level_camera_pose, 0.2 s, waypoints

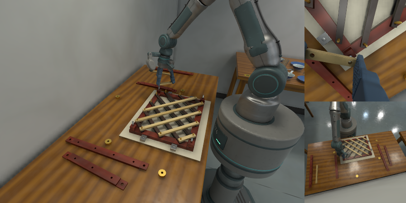R 49 477 911, -15 99 -5, -94 -16 -30, 81. Base. Camera 576, 1 56 83, 100 -2 0
R512619478485599495406484470081 B500500500

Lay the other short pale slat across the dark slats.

R507620469485599493409484462073
